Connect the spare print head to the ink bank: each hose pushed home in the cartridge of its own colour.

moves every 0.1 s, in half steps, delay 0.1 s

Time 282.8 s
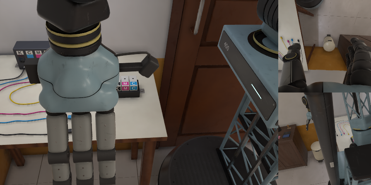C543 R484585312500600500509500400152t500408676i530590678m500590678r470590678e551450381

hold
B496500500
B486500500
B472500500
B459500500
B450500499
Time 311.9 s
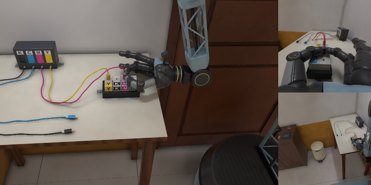C543 R495642426400499490490498600005t500484659i530594676m500512661r470595676e542530436

hold
hold
R498508501t500510494m500483490
R498506501t500499500m500499500
R498504501m500501500
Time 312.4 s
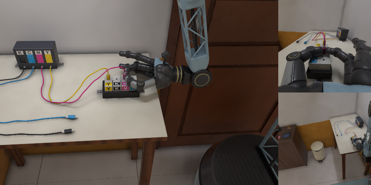C543 R496642426400499490490498600005t500484659i530594676m500512661r470595676e542530436

R498502501t500499500
R498498501t500499500m500501500
Rt500498500m500501500
Rt500495500i500502499m500506500r500502499
R500496500t500491500i500515492m500510499r500515492
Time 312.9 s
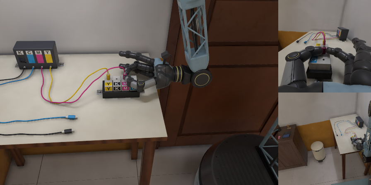C543 R495642426400499490490498599010t500481659i530594676m500514661r470595676e542529436

R511476501t500490499i500520489m500510499r500522487e504478493
R521454501t500495499i500517490m500506499r500522486
R516436500i500514490
R504428499501500496500t500501500i500512491r500508493
R492434494501502487500r500505495
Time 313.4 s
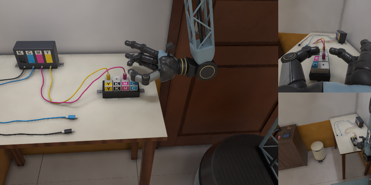C543 R498630426400501490490498600027t500473657i530619662m500524660r470621661e547515435

R486444485501502479500i500506496
R478456479499502473500e552386455
R470466473500504469500e558390446
R462474466501504465500e566392444
R457480462503504462500i500501499r500501500
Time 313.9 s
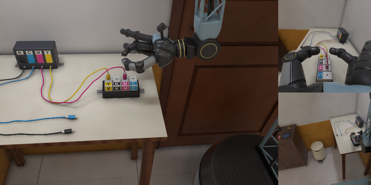C543 R491619420403524493493501600026t500474658i530624658m500524660r470624657e561487424

R455482462502504460500
R455486460502504460500
R454490460502506460500
R453492461502506460500i500502498
R452494459502504460500
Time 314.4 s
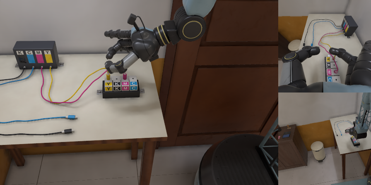C543 R479617410417555498499502600026t500474658i530623658m500524660r470625657e575470411

R453494461502504458500
R451496461502504458500
R450500459500504459500
R450504459500506459500
R448508460502506458500
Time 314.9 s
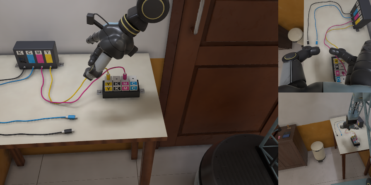C543 R466617399442581500504502600026t500474658i530623659m500524660r470625657e576469399

R450512459502504460500
R451520461502504460500e449556455
R452526467502504460500e440570468
R459534469502504460500
R466544474500504461500
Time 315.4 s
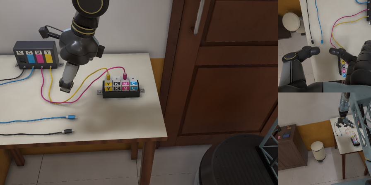C543 R453623389475597503508499600026t500474658i530623659m500524660r470625657e562485388

R475554484500506461500
R484562494500504461500e430608508
R491568498499504465500e435610519
R494570502498504469500
R499572502498502478500
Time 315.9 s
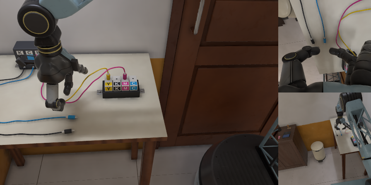C543 R450639386509600503512496599026t500474658i530623659m500524660r470625657e544514389

R498568501
R501556502
R500540500
R500524500
hold
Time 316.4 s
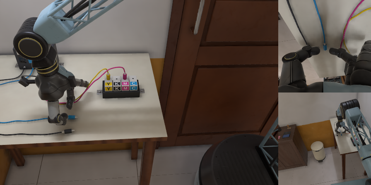C543 R450653386514599503512496599026t500474658i530623659m500524660r470625657e540525389

hold
hold
hold
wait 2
R504510501
R509520504500502500500
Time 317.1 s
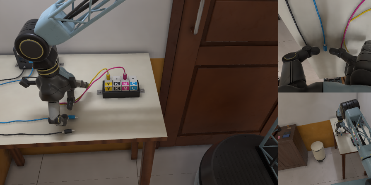C543 R450654386513599503512496599026t500474658i530623659m500524660r470625657e540525389

R507524504
R502518501
R500510500
hold
Rt500502500i500502498m500498500
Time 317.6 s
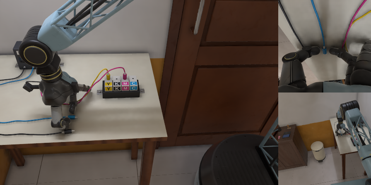C543 R451658387513599503513496599026t500474658i530623659m500524660r470625657e539527389

Rt500505500m500495500
hold
Rt500504500m500495500
Rt500503500m500495500
Rt500503500m500495500
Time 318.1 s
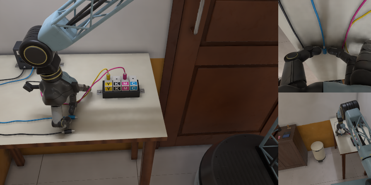C543 R451658387513599503513496599015t500479658i530622660m500518660r470625657e539527389

Rt500503500m500495500
Rt500504500m500495500
Rt500504500m500495500
Rt500500499m500499500
Rt500507496i500501499m500488494r500498502
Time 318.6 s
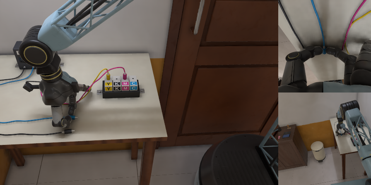C543 R451658387513599503513496599007t500482659i530622660m500513661r470625657e539527389

Rt500514491i500497502m500478485r500494505
Rt500519488i500494505m500471478r500492507
Ri500493506r500492506
Rt500519488i500494504m500470479r500492506
Rt500520487i500495504r500492506
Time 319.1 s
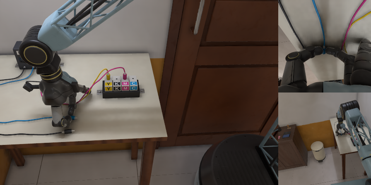C543 R451657387513599503513496599006t500483658i530614666m500512660r470615665e539527389

Ri500495504m500470478r500492505
Ri500493505r500492505
Rt500521486i500496503m500469477r500493505
R500498500r500492505
R499478498i500497502r500495503
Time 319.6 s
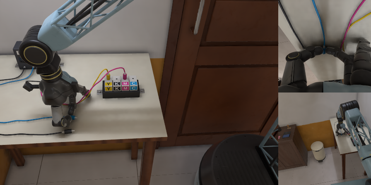C543 R451657387513599503513495599005t500483659i530611668m500512661r470605672e539527389

R500454500r500500499
R500430500r500500499
R502422501499500504500r500498501
R502420499500500515500i500499500r500494503
R506422498501502527500e551396474
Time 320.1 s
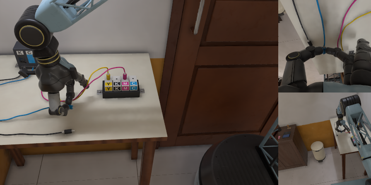C543 R451640387508600502513497599005t500483659i530607671m500512661r470600674e545512389

R508424500500504533500i500498501e562390469
R511428501501502535500i500495503r500498501e567394480
R518436512501502537500e570398492
R530444519503502536500e574404497
R541454524503502536500
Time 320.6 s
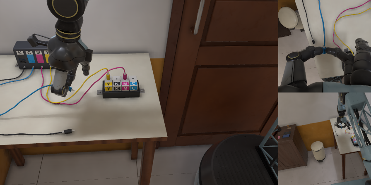C543 R454622389475597503516501599005t500484659i530602673m500512661r470596676e563484385

R550464532503500536500
R554474540504500538500
R556482541504500538500
R556490541503498536500
R556494541503496536500
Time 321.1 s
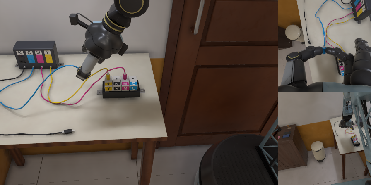C543 R468615399444583506514503599005t500484659i530602674m500512661r470596676e578468390

R556498541503496536500
R556502541501496537500
R554504542501494537500e492504539
R554506542501494537500e478516533
R553508538501492537500
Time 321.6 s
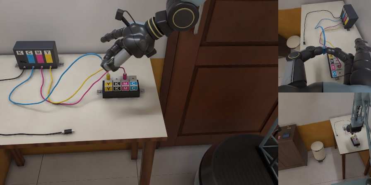C543 R483615410420559504508504600005t500484659i530602674m500512661r470596676e579466401

R552510540501492537500
R548514543501492535500
R547516539501490535500
R545520538499490535500
R543526538499490535500e417606553
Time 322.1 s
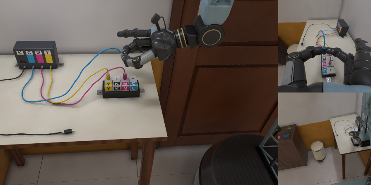C543 R496617420405532498499503600004t500484659i530602674m500512661r470596676e565480413

R536536534498492533500e418618565
R527546524499492529500e432626588
R518554520499492527500e444626603
R509560512499494519500e460612591
R502562506
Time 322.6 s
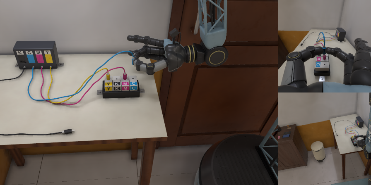C543 R503628426401509491491502600004t500484659i530602674m500512661r470596676e549509434

R498552501499498504500
R498538501
R500522500
R500508500
hold
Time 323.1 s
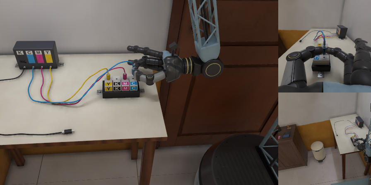C543 R503637426401507490490502600005t500484659i530602674m500512661r470596676e546519437

hold
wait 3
R498502501501500504500
R499506502504500509500
R499510502505500511500
R500510500
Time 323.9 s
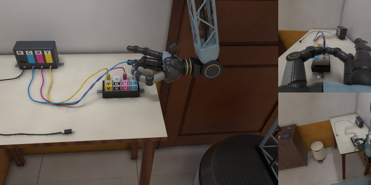C543 R503638427401503490490499600005t500484659i530602674m500512661r470596676e544524438

R500510500
R502510499
R500510500
R500508500
R500508500
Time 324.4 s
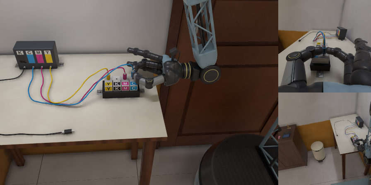C543 R503640426400501490490499600005t500484659i530602674m500512661r470596676e543527438

R500510500
R500510500
R500512500
R500514500
R500516500
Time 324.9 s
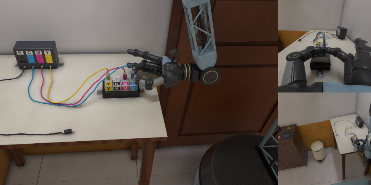C543 R503642426400501490490499600005t500484659i530602674m500512661r470596676e542529438

R500512500
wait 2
R500508500t500511494m500483490
R500506500t500499500m500499500
R500504500m500501500
R500502500t500499500
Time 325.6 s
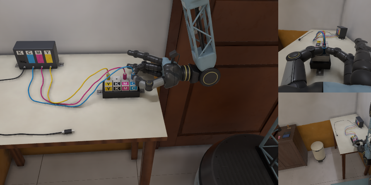C543 R503643426400502490490499600006t500483659i530602674m500512662r470596676e542530438

R498498501t500499500m500501500
Rt500498500m500501500
Rt500494500i500501499m500506500r500502499
R500496500t500491500i500512492m500510499r500515492
R510476499t500490499i500517488m500510499r500517490
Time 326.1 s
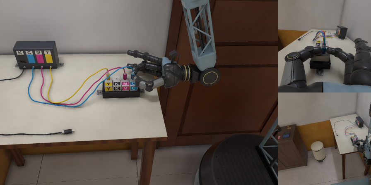C543 R503642426400501490490499600016t500478659i530604672m500518661r470600674e543529438

R521452501t500495499i500515489m500506499r500516490e513454493
R517430502t500499499i500512491r500513490
R504420499501500498500i500508494r500512490
R489430488503500489500i500505496r500509492
R477446475503498481500i500502498r500506495
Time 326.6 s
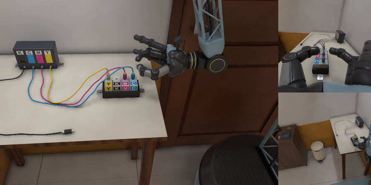C543 R505625426401505491490498600026t500474657i530624658m500524660r470622659e550509435

R468458465504498476500
R461468461506500469500i500503497
R457478455507500465500i500505496
R454482452507498463500e568400429
R455486454507498463500i500503497
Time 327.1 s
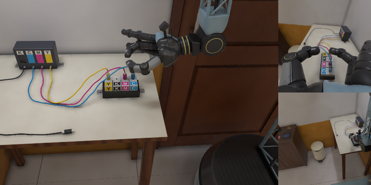C543 R494618415406532490489497599026t500474657i530624657m500524660r470625657e565481420

R452488452508500461500
R452490451508500461500
R451492449508500461500
R450494449508498461500
R450494449508498461500
